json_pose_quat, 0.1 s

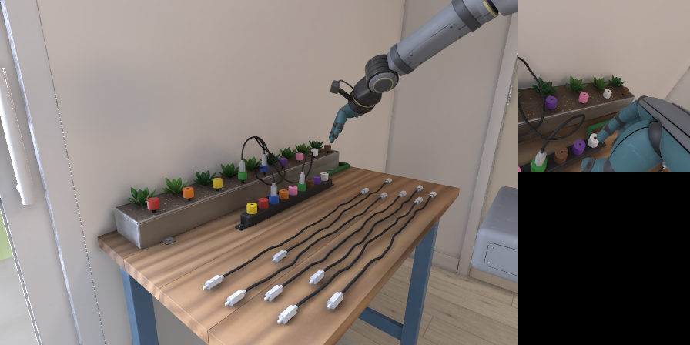R 545 29 192, 36 20 -91, 54 -84 3, 13, tips 13 21 104, 13 58 105, 5 36 62. Base. Camera 128 773 354, 65 -70 -30, -73 -68 -1
{"arm": {"position": [0.545, 0.029, 0.192], "rotation": [0.044, -0.937, -0.280, -0.206], "gripper": 0.013, "thumb": [0.013, 0.021, 0.104], "index": [0.013, 0.058, 0.105], "middle": [0.005, 0.036, 0.062]}, "base": [0.000, 0.000, 0.000]}

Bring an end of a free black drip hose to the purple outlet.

{"arm": {"position": [0.537, 0.004, 0.200], "rotation": [0.034, -0.925, -0.358, -0.123], "index": [0.013, 0.057, 0.105]}}
